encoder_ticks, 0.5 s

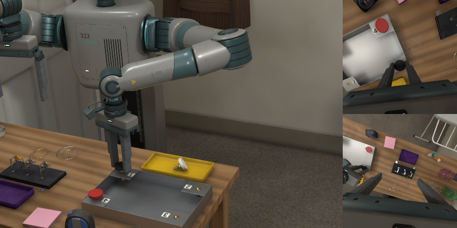R joints 116 19 -90 85 -66 100 -112, 602 -52 292, 0 0 -100, 0 -100 0, 128. L joints 105 42 -106 113 97 -80 -136, 557 203 67, 0 0 -100, -43 -90 0, 39. Torso joints 588. Camera 1881 756 904, -86 -26 -43, -26 96 -5
3365,2262,1019,3014,1293,3183,774,128,3238,2522,843,3333,3155,1136,497,39,588

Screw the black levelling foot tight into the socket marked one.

3365,2263,1019,3014,1293,3183,775,128,3223,2528,864,3336,3148,1122,154,37,588
